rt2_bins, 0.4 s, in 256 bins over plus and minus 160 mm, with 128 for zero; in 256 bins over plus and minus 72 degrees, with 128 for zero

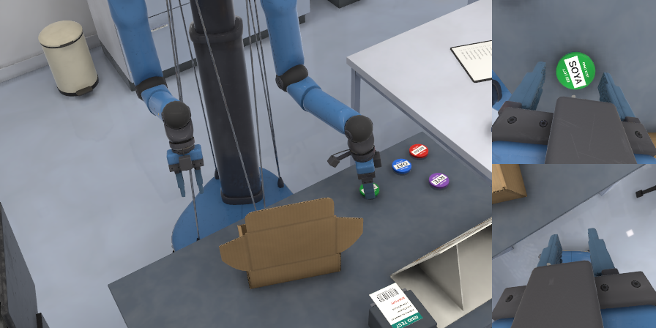R 471 -59 146, 36 6 -93, 17 -99 0, 40. L 386 444 35, 0 14 -99, 100 -2 0, 78. Base. Camera 1687 249 1412, -72 -9 -69, -2 99 -11

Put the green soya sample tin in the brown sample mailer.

0 128 128 128 128 128 128 147 128 130 116 128 128 128 44 128 128 128
